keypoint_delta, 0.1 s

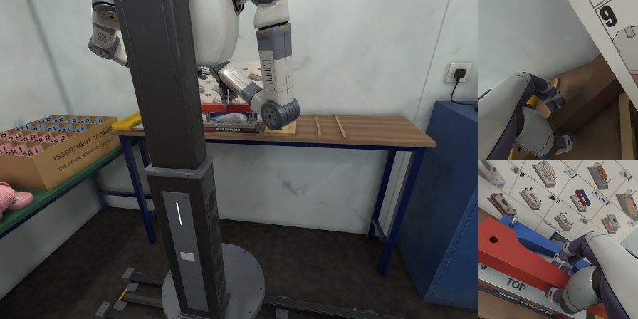R -73 287 1122, -4 99 12, 27 -11 96, 22, tips 14 28 124, 23 65 125, 5 65 126, -10 43 56, -22 42 51. L -395 374 1368, -21 97 10, 31 16 -94, 41, tips 15 -19 124, 24 -75 125, 6 -75 126, -10 -41 62, -21 -39 58. Base. Camera 1234, -2 45 89, 100 5 0

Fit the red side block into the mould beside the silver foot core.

R500498499504499516497502487t503533486i498484494m501483492r500499500l500500500 L500498500501500493499499502t500500500m500500500r500500502l500500502 B500500500
